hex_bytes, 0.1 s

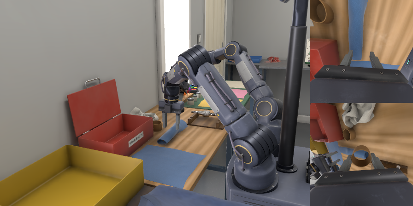R 106 440 1521, -27 80 -53, 37 59 71, 58. L 59 483 1260, -3 100 1, 89 3 -46, 52. Camera 560, -1 28 96, 100 4 0

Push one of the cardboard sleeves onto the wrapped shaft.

7C17EE7DD8B28017FF7C886B7C48078217F78007F1
